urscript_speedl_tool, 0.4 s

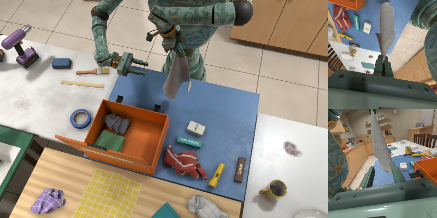R -117 1130 835, 97 7 -25, -25 1 -97, 45. L 55 965 789, 41 91 -11, 26 0 97, 3. Base. Camera 1368, -2 88 48, 100 2 0

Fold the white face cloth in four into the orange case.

speedl(in_tool([0.000, 0.000, 0.000, 0.00, 0.00, 0.00]), a=5) # right
rq_move(150) # right
speedl(in_tool([0.000, 0.000, 0.000, 0.00, 0.00, 0.00]), a=5) # left
rq_move(255) # left
set_base([0.000, 0.000, 0.000])
